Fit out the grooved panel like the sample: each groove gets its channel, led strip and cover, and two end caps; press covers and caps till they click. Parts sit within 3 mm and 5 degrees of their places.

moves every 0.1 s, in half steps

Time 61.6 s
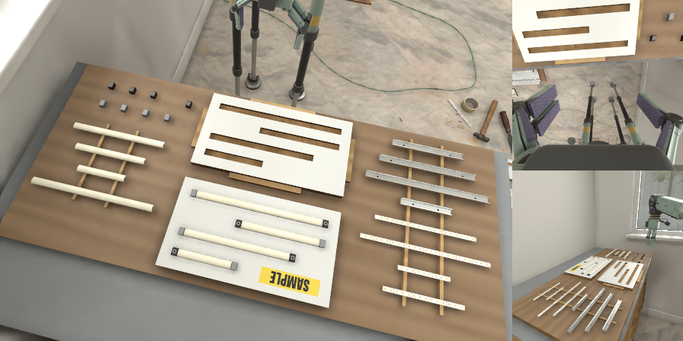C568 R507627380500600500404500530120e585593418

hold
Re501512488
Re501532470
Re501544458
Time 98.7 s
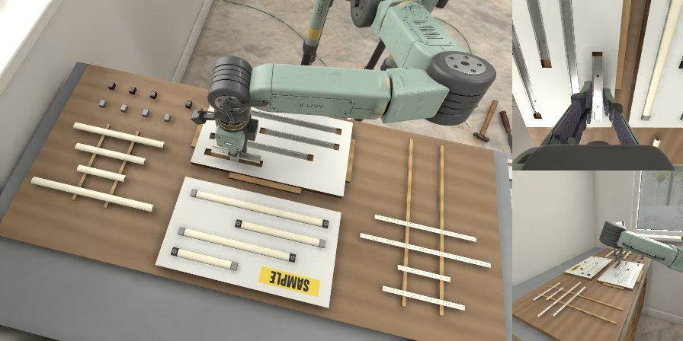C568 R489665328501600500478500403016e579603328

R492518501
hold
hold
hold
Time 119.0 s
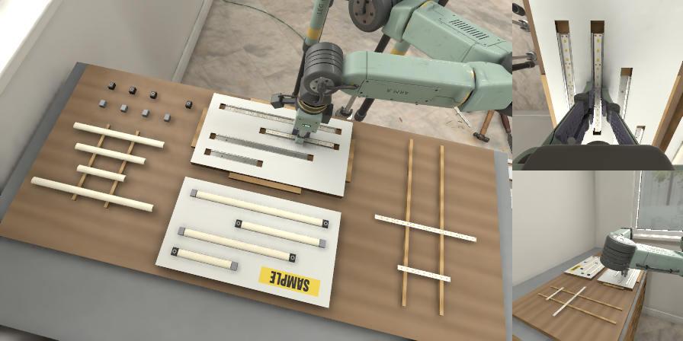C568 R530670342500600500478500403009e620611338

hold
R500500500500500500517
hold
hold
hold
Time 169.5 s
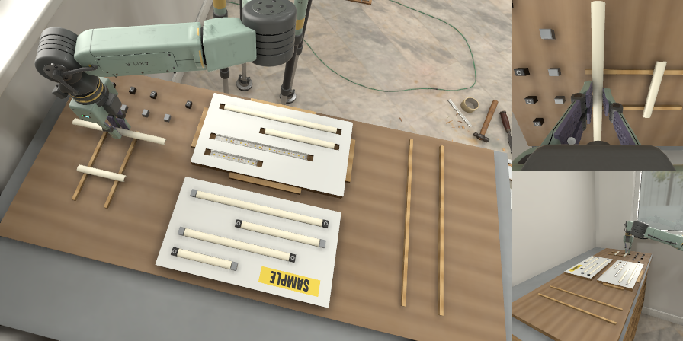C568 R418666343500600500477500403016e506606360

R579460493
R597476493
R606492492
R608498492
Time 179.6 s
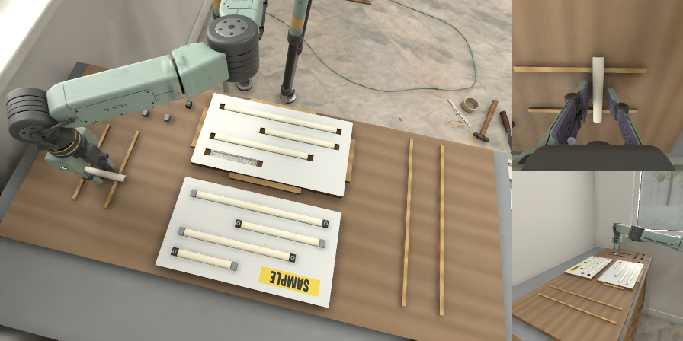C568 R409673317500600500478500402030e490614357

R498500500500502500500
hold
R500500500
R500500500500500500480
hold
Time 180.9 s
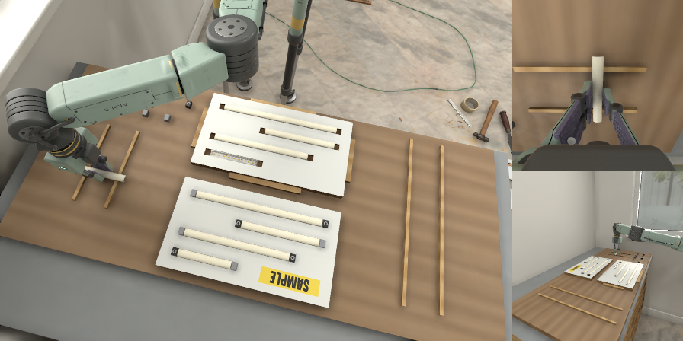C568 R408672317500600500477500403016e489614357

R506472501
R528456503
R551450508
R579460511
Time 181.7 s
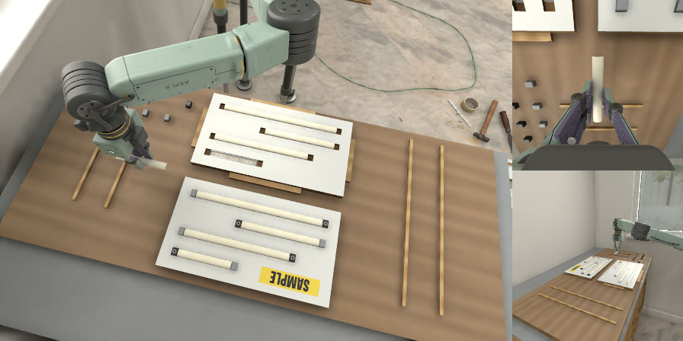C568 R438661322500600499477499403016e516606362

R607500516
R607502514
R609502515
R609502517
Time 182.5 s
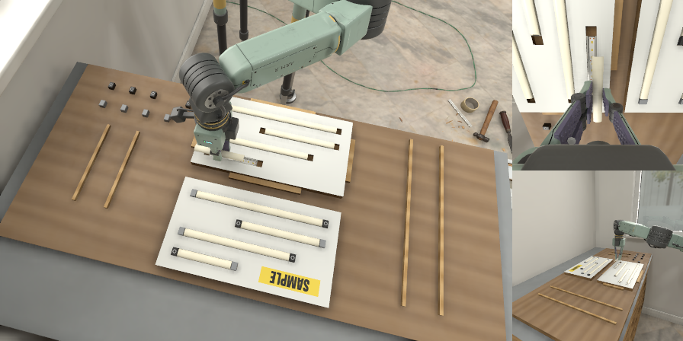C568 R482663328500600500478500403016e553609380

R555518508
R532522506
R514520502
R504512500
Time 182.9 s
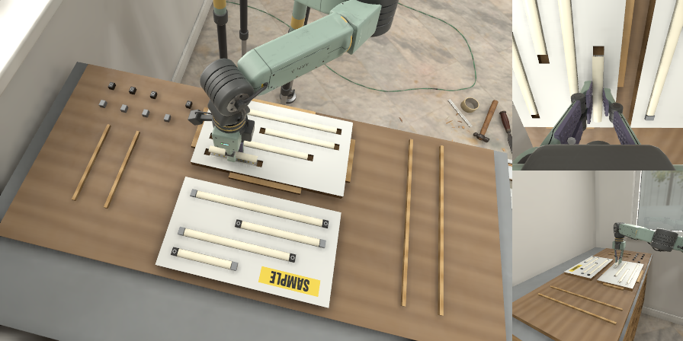C568 R488667329500600500477500403016e558611385

hold
R500502500
hold
hold
hold
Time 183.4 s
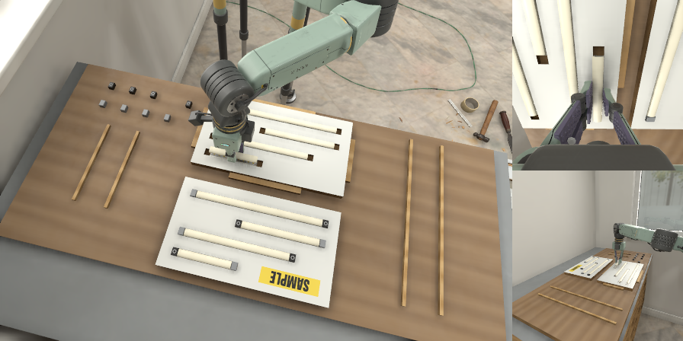C568 R488667329500600500478500403016e558611385

R500504498
R500510498
R500514498
R500514500
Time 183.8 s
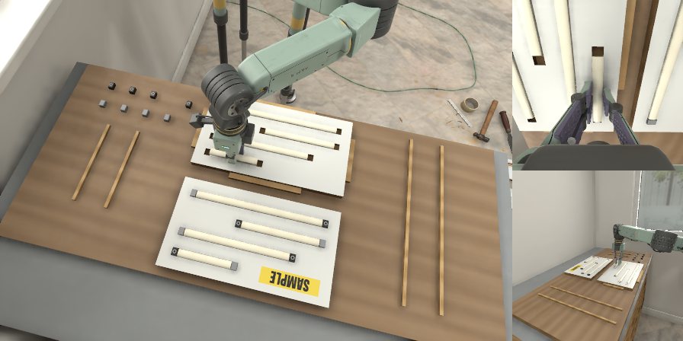C568 R488669328500600500478500403016e558612384

R500510500
R500506500
hold
hold
hold
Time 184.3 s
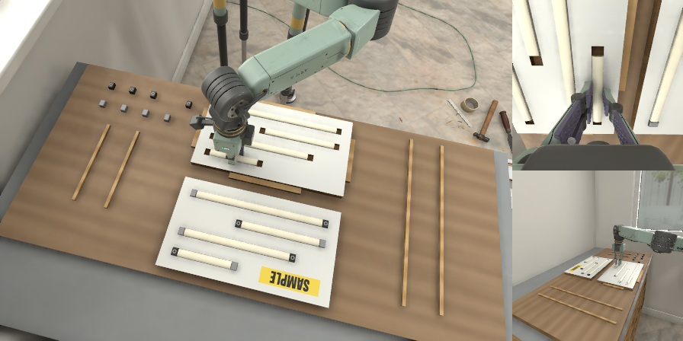C568 R488670328500600500478500403016e559613384

R500500500500500500510
R500500500500500500506
hold
hold
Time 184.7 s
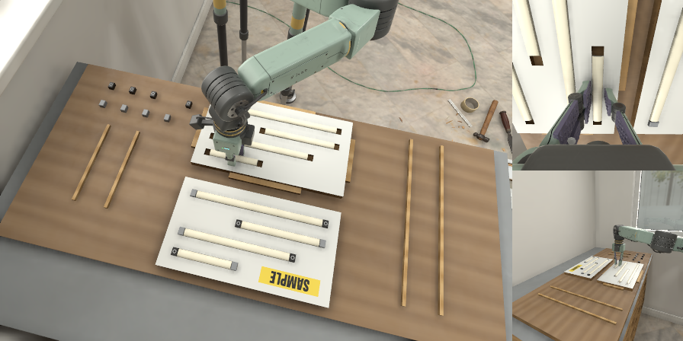C568 R488670328500600500478500403022e559613384

R500496500
R500488502
R500484502
R500488500
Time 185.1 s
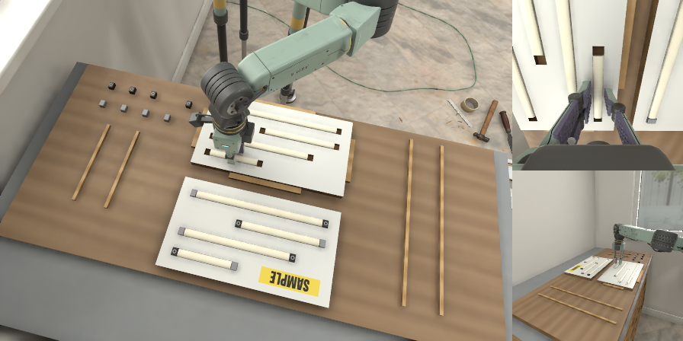C568 R488668329500600500478500403022e559612385

R500494500
hold
hold
hold
R500500500500500500478
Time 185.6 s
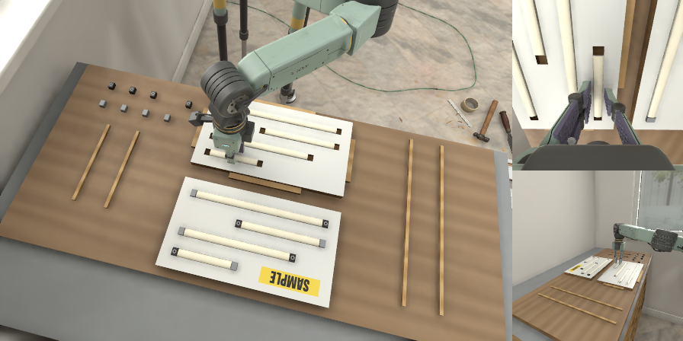C568 R488668329500600500478500403022e558611385

hold
hold
hold
hold
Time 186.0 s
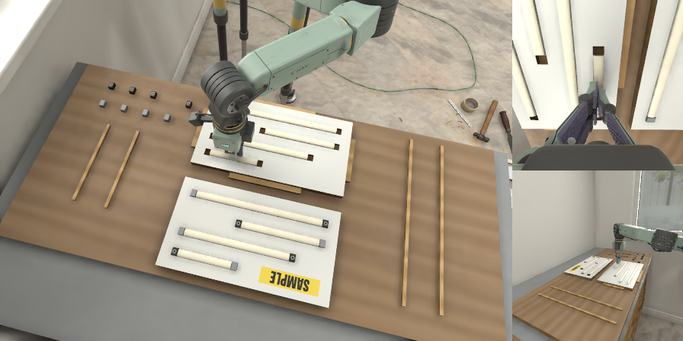C568 R488668329500600500478500403000e558611385

hold
R500504500
R500510500
R500518500
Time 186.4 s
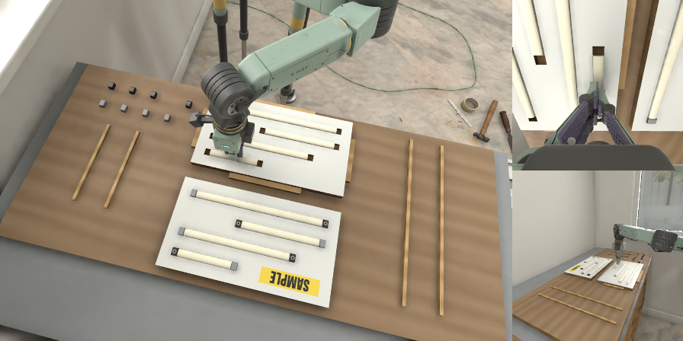C568 R488669328500600500478500403000e559612385

R500522500
R500522500
R500530500500500500500
R500534500
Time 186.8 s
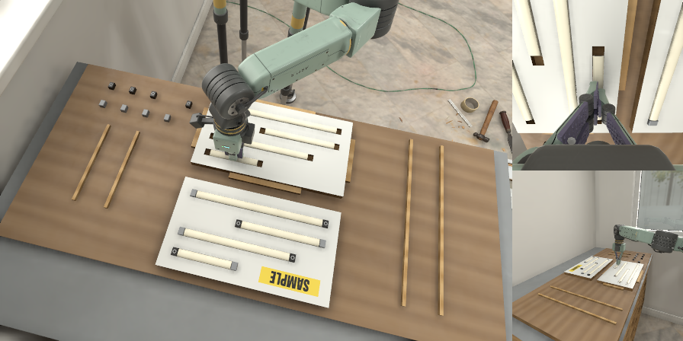C568 R488670328500600499478499403000e559613385

hold
R500526500
R500514500
R500506500
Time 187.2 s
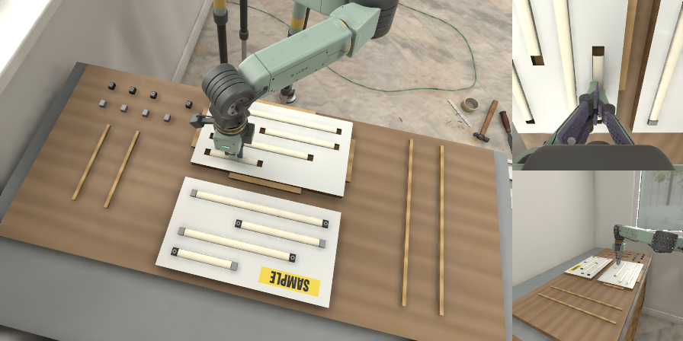C568 R488670328500600499478500403000e559613385

R500502500
R500500500
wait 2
R498488502500500500524
R493476507
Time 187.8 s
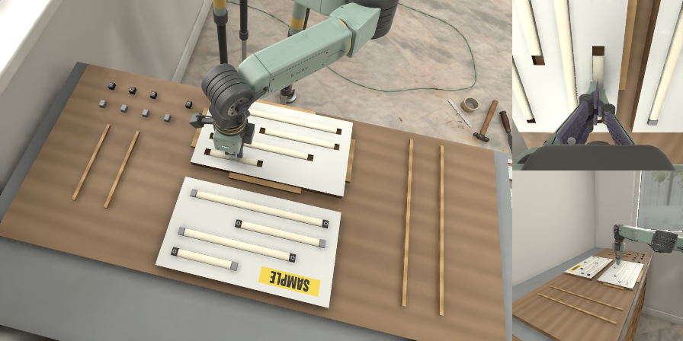C568 R488669329500600500478500403000e559612385

R476466529
R460466552
R444476570
R434490579
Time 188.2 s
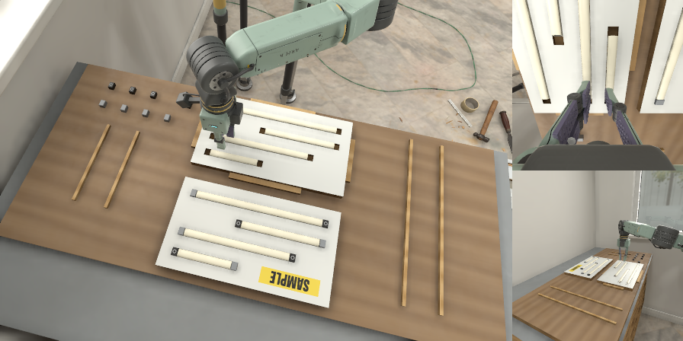C568 R480662338500600499478500403029e557607385

R432500585
R432504585
R436504581
R441504574
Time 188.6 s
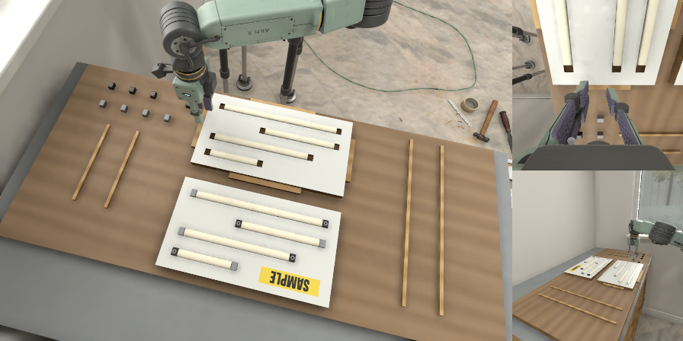C568 R466663356500600499478499403030e553604382

R450502563
R460502550
R472502535
R482502520
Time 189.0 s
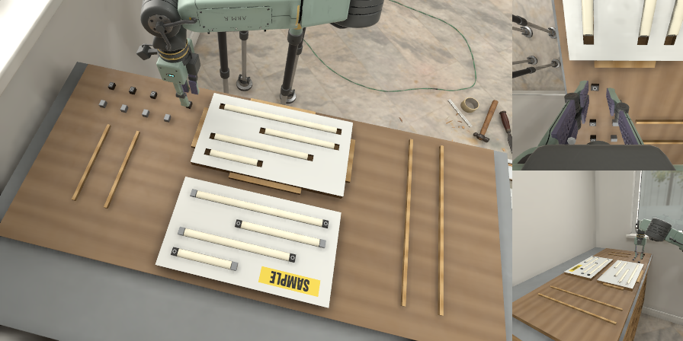C568 R458663367500600499478500403030e547601379

R491500509
hold
hold
hold
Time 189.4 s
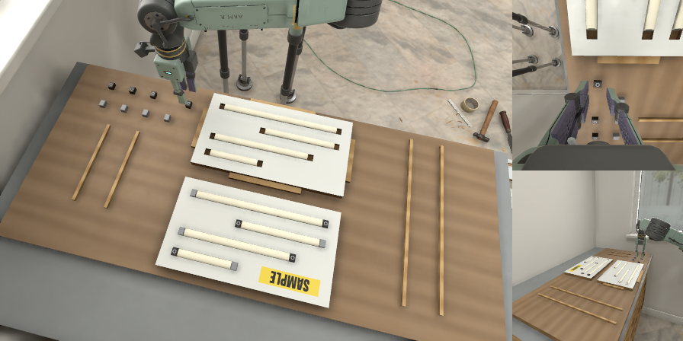C568 R456663369500600500478500403030e546601378

R500512500
R500524500
R502534500
R502540498
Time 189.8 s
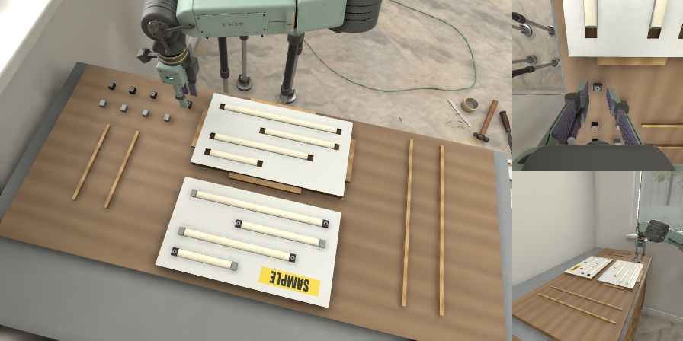C568 R457669368500600500478500403030e546602377

R502534500
R500522500
R500510500
hold
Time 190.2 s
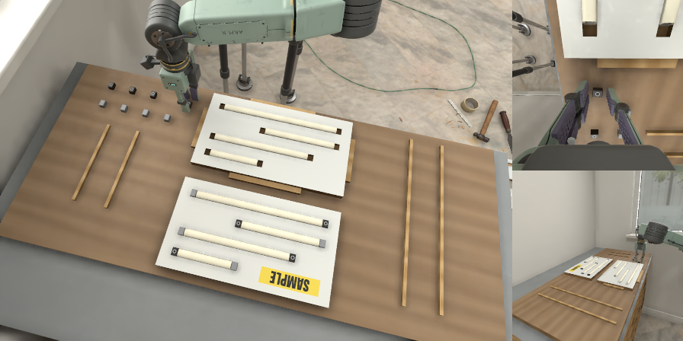C568 R457673368500600500478500403030e546605377

hold
hold
R500500500500500500470
hold
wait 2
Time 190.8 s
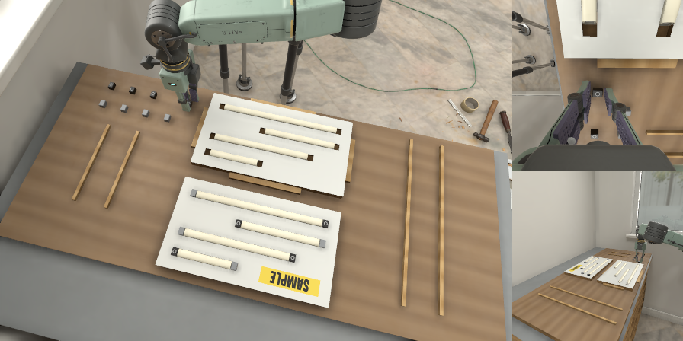C568 R457673368500600500478500403020e546605376

hold
hold
hold
hold
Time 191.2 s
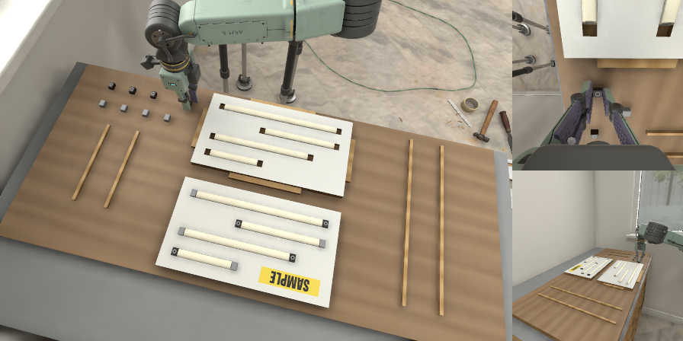C568 R457673368500600500478500403016e546605376

R500492500
R502478500
R521460496
R550448490
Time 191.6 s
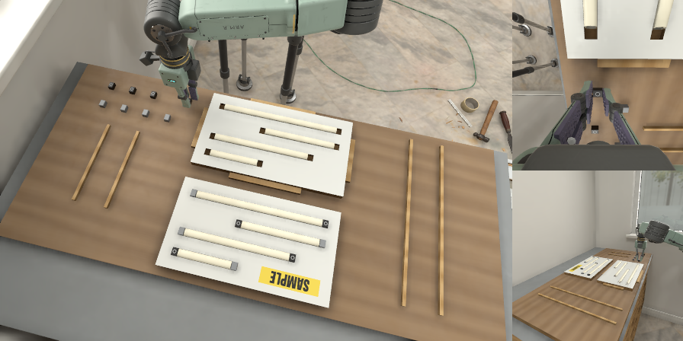C568 R458668368500600500478500403016e548603378

R576454485
R597472481
R611488479
R613496477
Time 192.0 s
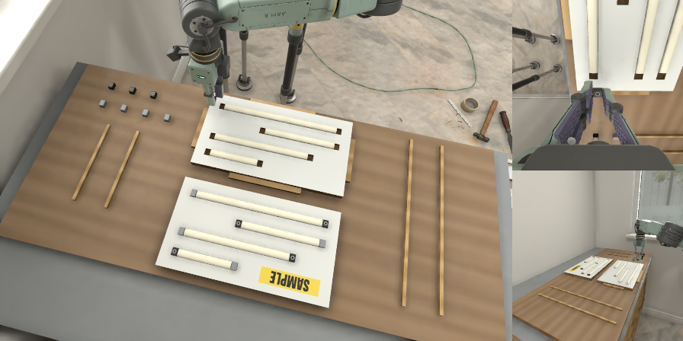C568 R477661364499600500477500403016e563605393

R613498477
R615500477
R615500477
R613500477
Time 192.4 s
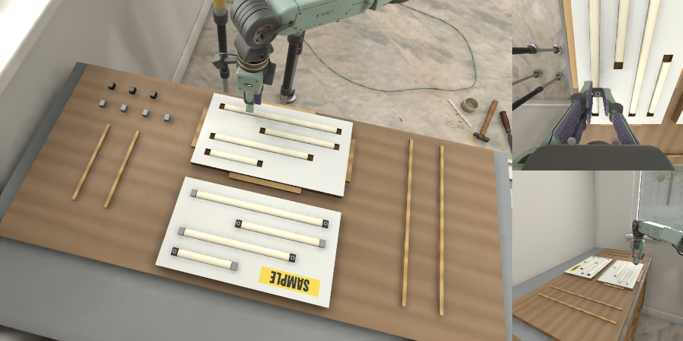C568 R502661359499600500477500403016e576612410

R613500477
R613502477
R611500477e515486564
R613500477e509476559
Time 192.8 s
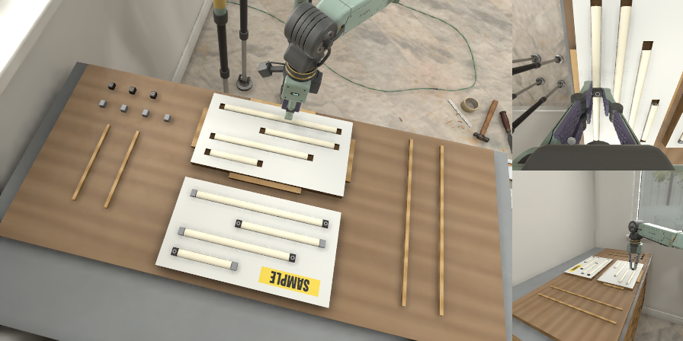C568 R525661354499600500477500403016e581615424

R613500477
R607504478
R595508481
R576514485
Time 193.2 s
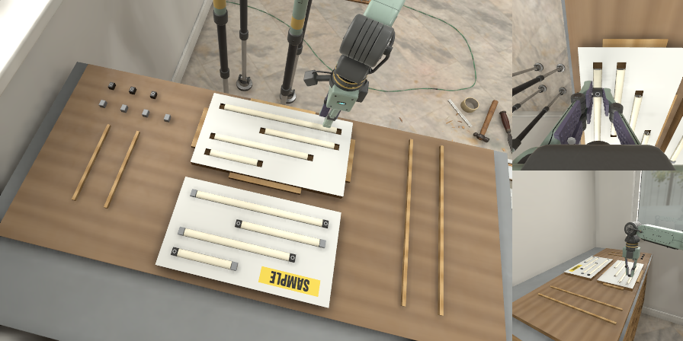C568 R548662350499600500477500403016e583615432

R552518488
R525522493
R508518497
hold
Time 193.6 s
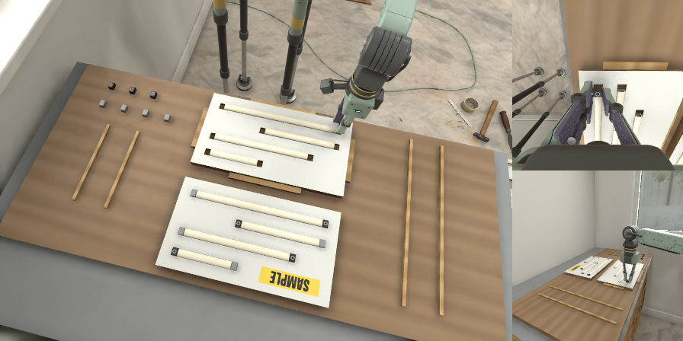C568 R556666348500600500477500403016e583618433

hold
R500500500
hold
R500504500
R500510498
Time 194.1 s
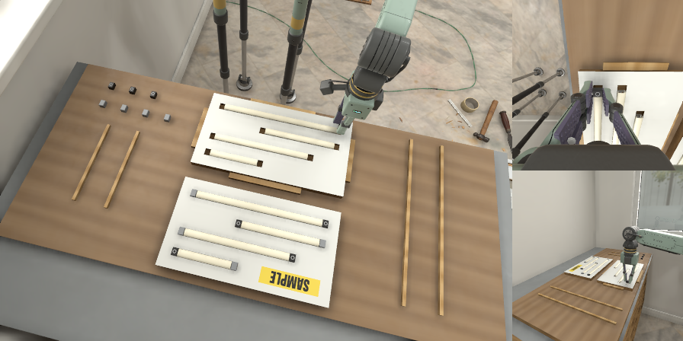C568 R556666348500600500478500403016e583618433

R500514498
R500514500
R498512500
R500510500
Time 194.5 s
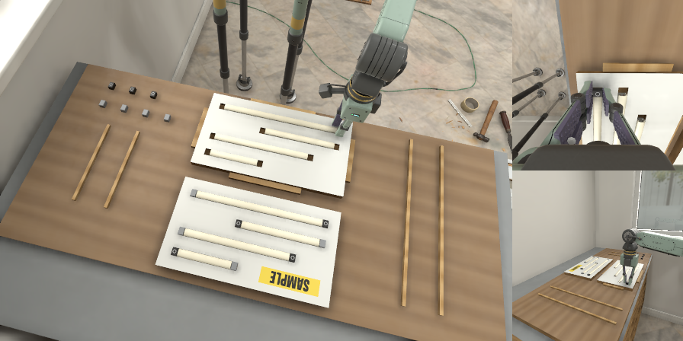C568 R556669348500600500478500403016e584619433

R500508500
R500506500
hold
hold
R500502500500500500510
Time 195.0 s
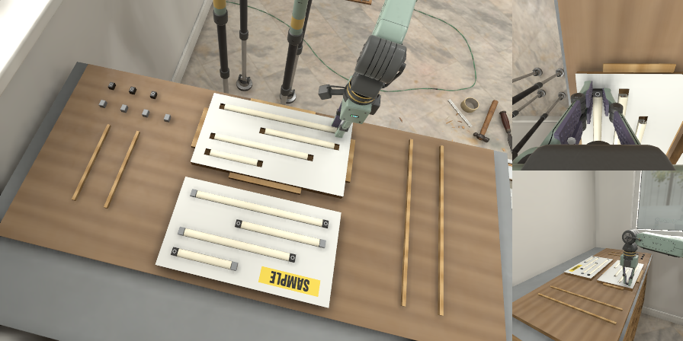C568 R556670348500600500478500403016e584620433

R500502500500500500505
hold
hold
R500496500
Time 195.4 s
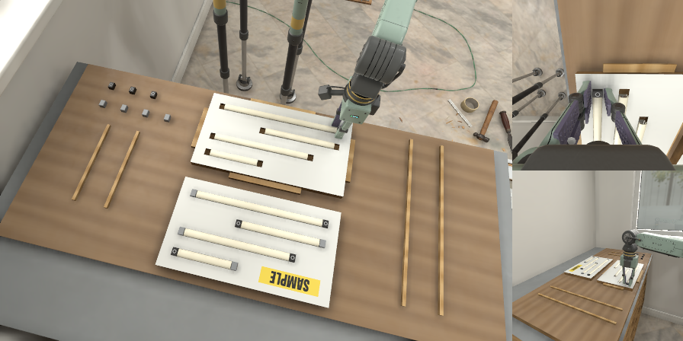C568 R556670348500600500478500403021e584620433

R500488500
R500486500
R500488502
R500494502
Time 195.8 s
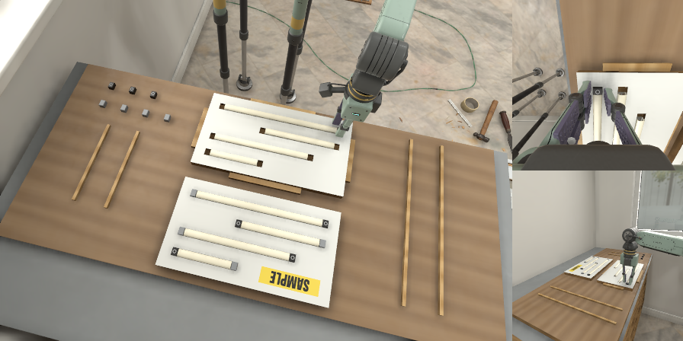C568 R556668348500600500478500403021e583619433

R500498500
hold
hold
hold
R500500500500500500478
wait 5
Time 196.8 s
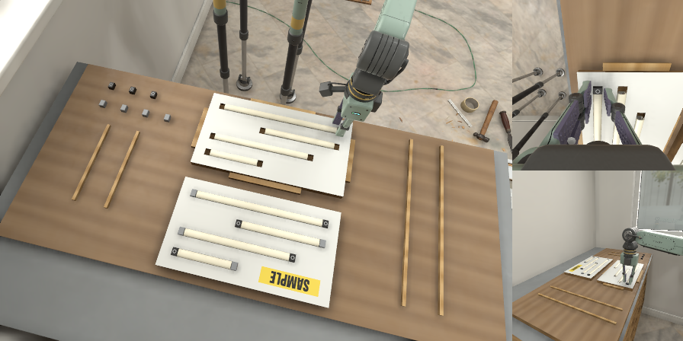C568 R556668348500600500478500403019e583619433

hold
hold
hold
hold
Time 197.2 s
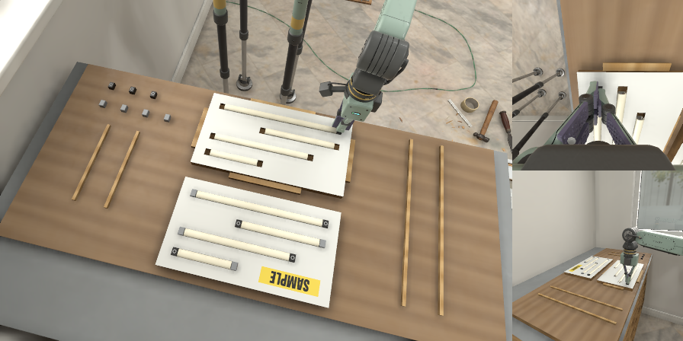C568 R556668348500600500478500403000e583619433

R500504500
R500510500
R500518500
R500520500
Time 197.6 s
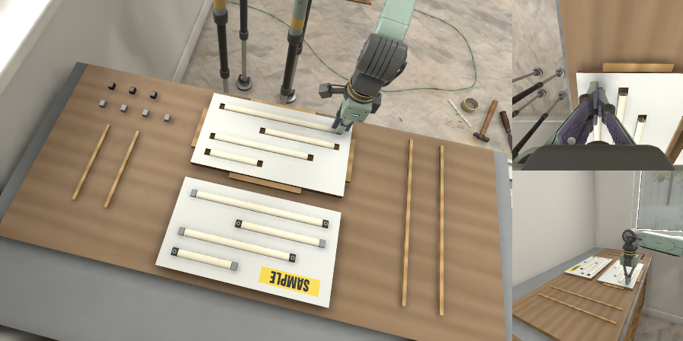C568 R556669348500600500478500403000e584620433

R500524500
R500532500
R500536500
hold
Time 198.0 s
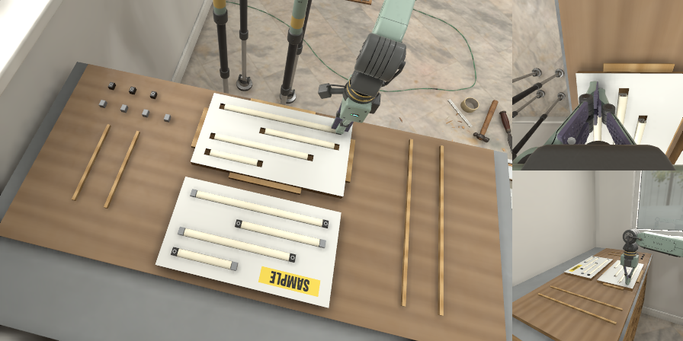C568 R556670348500600499478499403000e584620434

R500528500
R500516500
R500508500
R500504500
